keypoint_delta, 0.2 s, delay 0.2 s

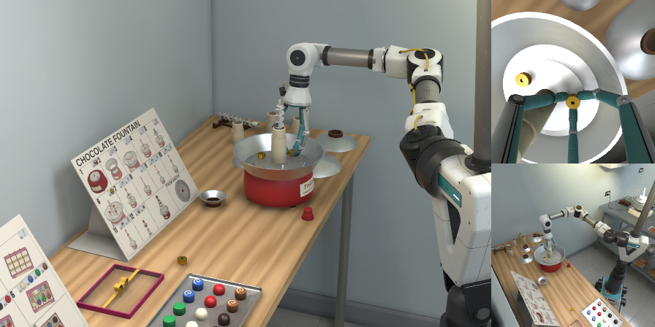R 144 953 2174, -8 99 -14, 100 8 2, 19, tips 0 -15 198, 14 6 198, -15 9 199. Base. Camera 1078, 0 42 91, 100 0 0

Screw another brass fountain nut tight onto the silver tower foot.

R511499484504502552453500511t500507498i489496497m511493496 B500500500
